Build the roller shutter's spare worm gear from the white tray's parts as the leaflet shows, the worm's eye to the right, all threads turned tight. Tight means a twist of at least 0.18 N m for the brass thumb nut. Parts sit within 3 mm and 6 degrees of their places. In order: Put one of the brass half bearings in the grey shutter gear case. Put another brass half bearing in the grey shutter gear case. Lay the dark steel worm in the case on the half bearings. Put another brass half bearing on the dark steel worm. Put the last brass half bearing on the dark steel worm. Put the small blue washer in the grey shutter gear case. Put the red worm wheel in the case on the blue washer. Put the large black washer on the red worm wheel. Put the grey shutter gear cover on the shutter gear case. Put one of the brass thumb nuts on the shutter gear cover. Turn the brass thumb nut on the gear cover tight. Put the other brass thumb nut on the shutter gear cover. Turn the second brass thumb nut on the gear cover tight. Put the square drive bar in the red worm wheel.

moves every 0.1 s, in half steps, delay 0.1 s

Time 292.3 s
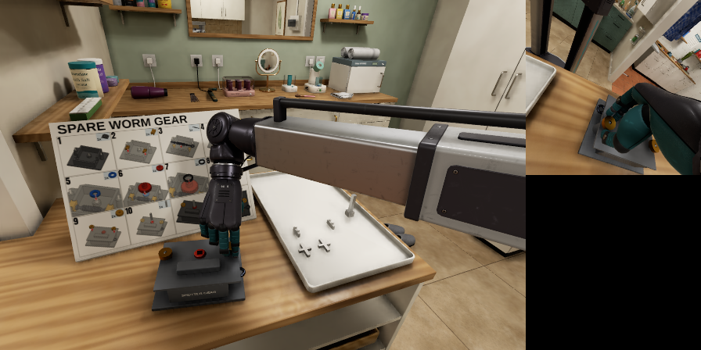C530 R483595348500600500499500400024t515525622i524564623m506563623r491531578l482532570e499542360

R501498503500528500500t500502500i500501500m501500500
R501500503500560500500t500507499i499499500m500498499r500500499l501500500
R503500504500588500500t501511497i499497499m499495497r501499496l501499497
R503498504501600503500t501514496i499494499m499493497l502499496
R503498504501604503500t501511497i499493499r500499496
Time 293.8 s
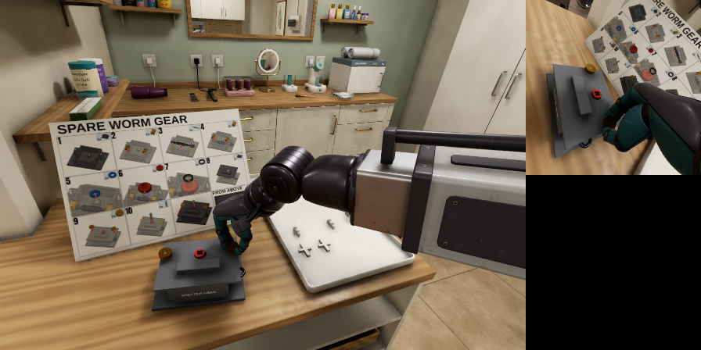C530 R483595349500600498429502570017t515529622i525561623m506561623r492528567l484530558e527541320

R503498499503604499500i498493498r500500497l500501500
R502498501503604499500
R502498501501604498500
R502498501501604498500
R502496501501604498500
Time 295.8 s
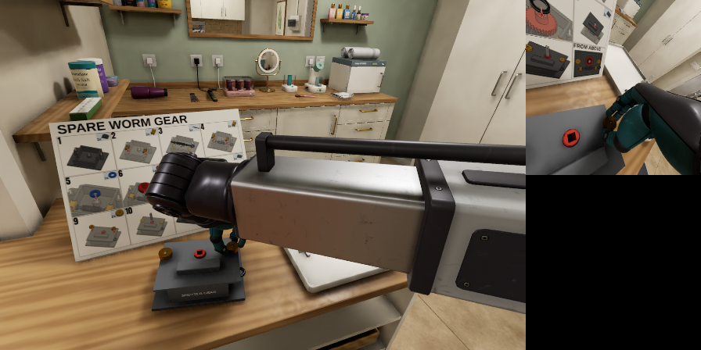C530 R483595349500600499554501584022t515526622i524564623m506564623r492529565l483531557e493542316

R502498501501390503500t500494500m500509500r499501506l500500508
R502498501501388503500t500498500l500500510
R502498501501388503500i499502500r500501503l500500506
R502498501501390503500r500501503l500501504
R504498502500396504500r500501503l500501504
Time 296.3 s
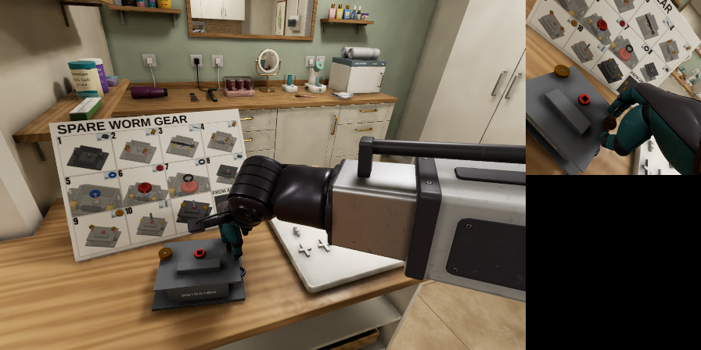C530 R483595349501600500455501589037t515521622i524573623m506574623r492530573l482531566e519541314

R503498504498402504500i500501500r500501503l500501502
R503498504499404502500r500501503l500501502
R503498504499402502500l500501502
R501498503496398503500
R501498503496394503500
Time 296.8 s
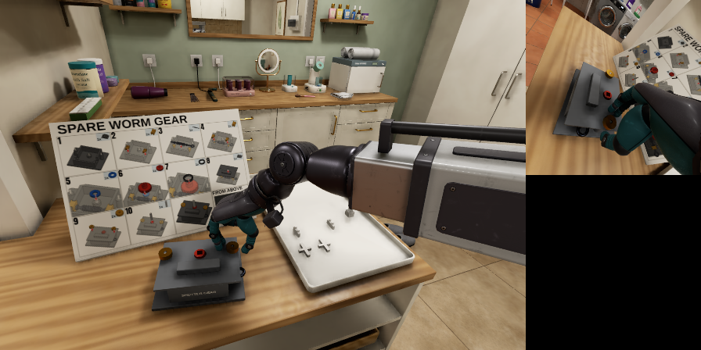C530 R483595349501600501401501517038t515521622i524574623m506574623r492531577l482533569e531541330

R502498501496390503500
R500498500497388501500
R500498500496388500500t500502500i500498500m500498499l501500501
R501498503496390500500t500504499i500499500m500497499
R503498504498390499500t500501500i500500501m500498500
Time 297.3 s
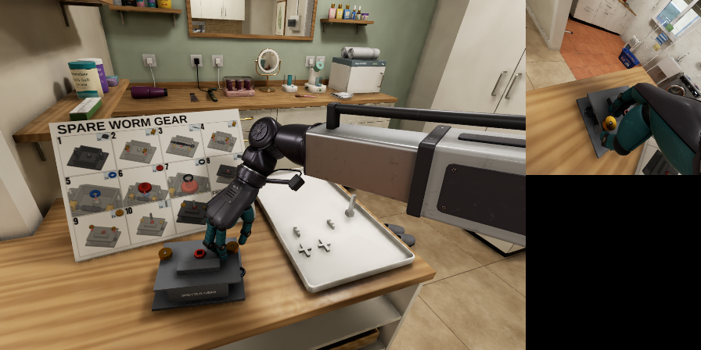C530 R483595348500600501435500424036t515522622i524573623m506573623r492532578l482533570e520542353

R504498502498388499500t500503500i500498500m500496500l500500501
R502498501496412498500t500503501i500495500m500496501
R501498503497458496500i500492499m500495500
Rt500504500i500494500m500495500
Rt500505500i500496500m500494500
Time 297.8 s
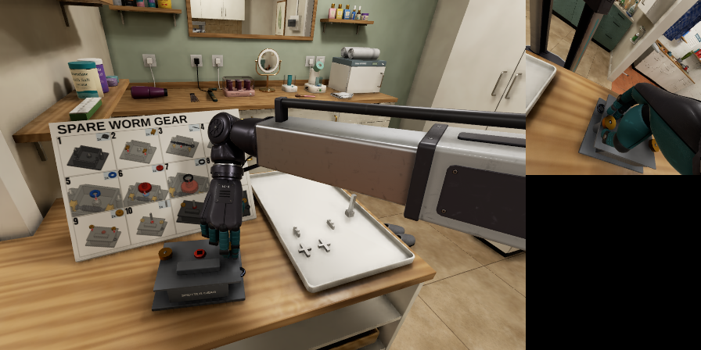C530 R483595348499600500499500400026t515526622i524567623m506567623r492532578l482532570e500542360

Rt500505500i500497500m500495500
R502500501500502500500t500499500i500495500m500495500
R502500501500508500500m500499500
R502500501500516500500i500498500
R501500503500540500500t501509498i499500500m500497499l501500500
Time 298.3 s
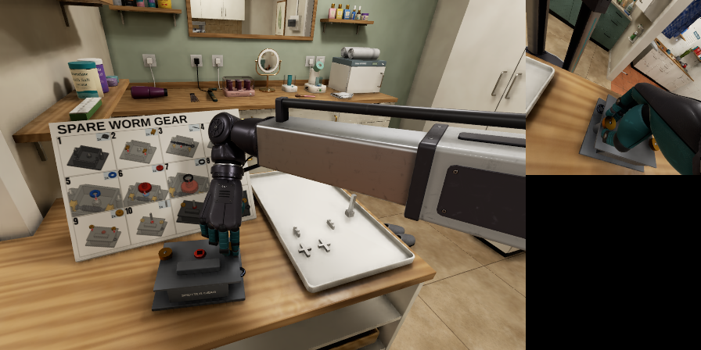C530 R483595348500600500495500400021t515526622i524562623m506562623r492532578l482532570e500542360

R501500503499574502500t501513497i499497499m500494498r500499496l501499497
R503498504499596502500t501513497l502499496
R504498502499602502500t502512496i499494498m499493497r500499496
R502498501499602502500t502513496r500499496l502500496
R504498502502604501500t503514496i499494499m499492497r500499496l501499496
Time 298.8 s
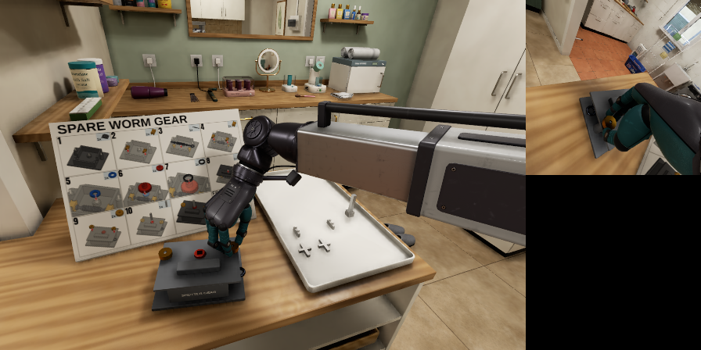C530 R483595349501600500428500431018t514529622i523562622m506562623r492531575l483531566e517542356

R504496502502604501500r500499496
R504496502501602503500r500499496l501499496
R502498501501602503500i499493498r500499496l501500496
R502498501502604501500
R502496501502602501500r500499496l500500498
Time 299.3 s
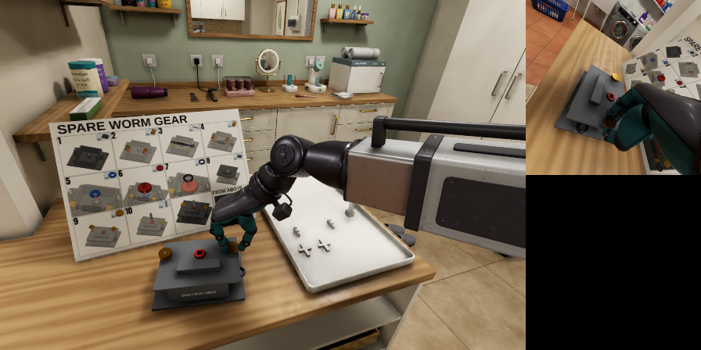C530 R483595349501600499402501520017t514530622i524563623m506561623r492529569l484530560e531541335

R503496499502600501500
R502498501503600499500r500500496l500501498
R502498501503600499500
R500496500503602499500
R500496500503604499500t504512496r499500497
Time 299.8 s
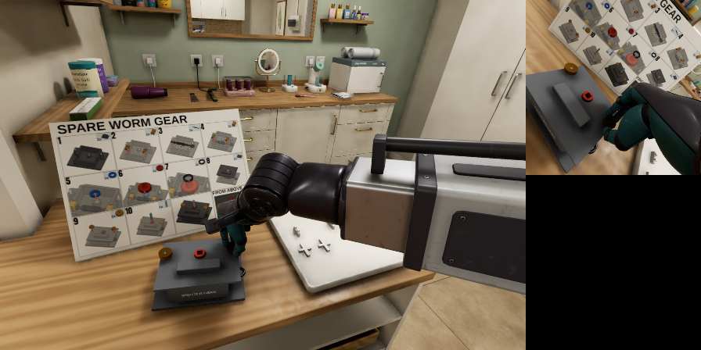C530 R484595349500600498458501591017t514530622i524563623m506562623r492529565l483531557e523541316

R501498503503604499500
R501498503501604498500
R502496501501604498500
R501496503499604497500
R501498503499602497500
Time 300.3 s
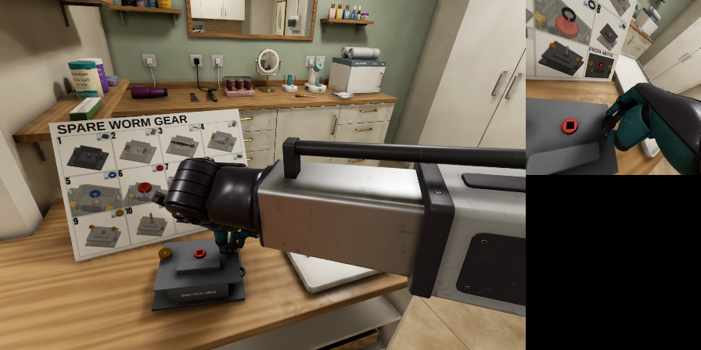C530 R484595349499600500552501586017t515529622i524563623m506561623r492529564l483531556e499542313

R501498503499602497500
R501496503499584497500
R501496503499544497500
hold
hold
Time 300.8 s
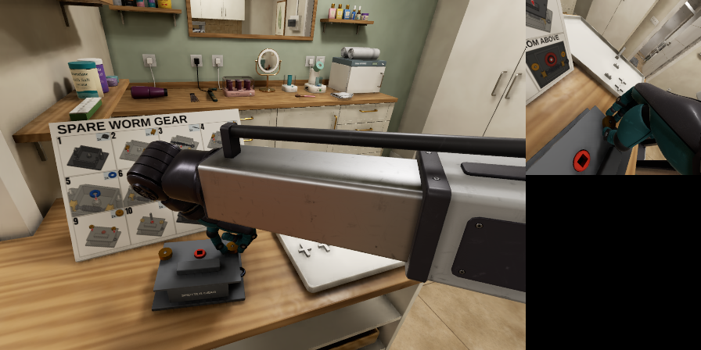C530 R484595348500600500594500535017t514529622i524563623m505561623r492529564l483531556e482542325

Rt502510497i499494499m500495498r500500499
R501498503500496500500t501504499i499498500m500498499
R501498503500476500500t500499500i500501500m500501500r499500500l499500500
R501498503500452500500r499500500l499500500
R503498504500424500500t500499500i500501500m500501500r500500499l501500500
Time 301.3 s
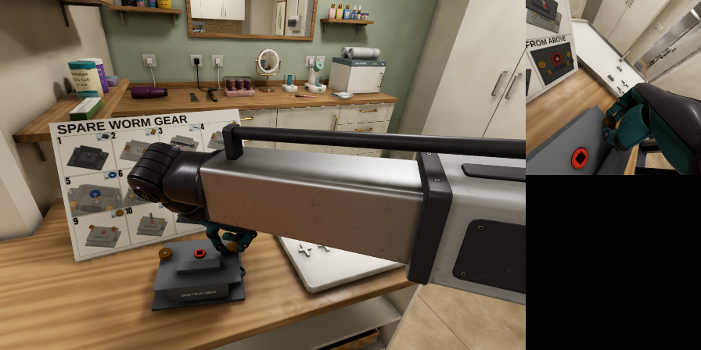C530 R484595349500600500589500546020t514528622i524564623m505562623r491529564l482531556e483542324

R501498503500402500500t500499500r501500500l501500500
R502498501500392500500t500498500i500503500m500502500
R502498501499390502500t500495500i500507500m500507500r500500503l500500504
R502498501501390503500t500494500i500509500m501511499r499501506
R502498501501390503500t500496500i500506500m501508499l500500506
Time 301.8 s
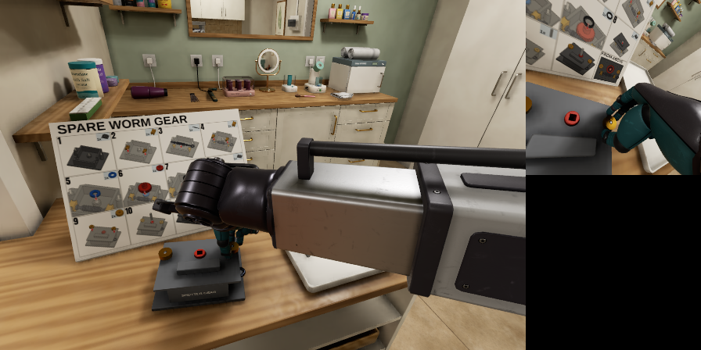C530 R483595349501600499526501597026t515525622i524567623m505566624r492529565l482531557e503542312

R502498501501390503500i500503500r499502509l500501507
R502498501501390503500
R504498502499396502500r500502506l500500506
R504498502498402504500r500501503l500501505
R503498504498402504500l500501505
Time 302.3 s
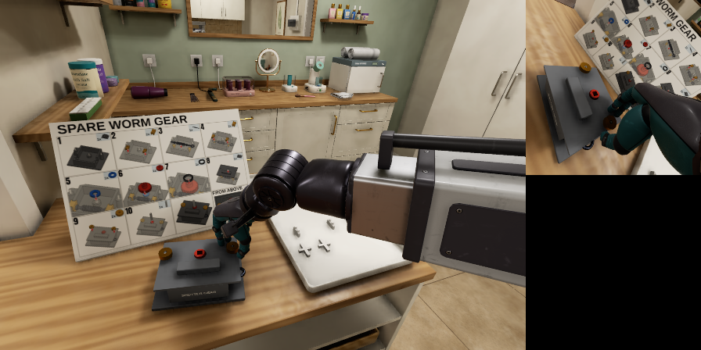C530 R483595349502600500425501566037t514521622i524573623m506573623r491531576l482531566e526541319

R503498504498402504500r500500501l500501502
R501498503496398503500l500500502
R499498502497394501500
R499498502497390501500
R502500501496390500500
